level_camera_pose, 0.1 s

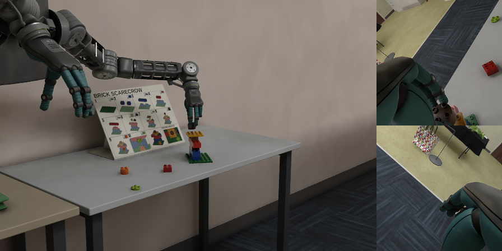R -243 171 1010, 0 100 0, 85 0 -52, 96, tips 15 -12 123, 21 106 124, 4 106 125, -13 107 122. L 13 411 2044, 0 100 0, -24 0 97, 24, tips 14 -25 124, 24 -64 126, 6 -64 125, -10 -42 57. Base. Camera 1308, 0 20 98, 100 0 0
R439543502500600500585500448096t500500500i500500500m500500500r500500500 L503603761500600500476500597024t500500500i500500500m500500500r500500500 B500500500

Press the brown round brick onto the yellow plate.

L506605766500600500484500599010t503478493i498513496m500508497
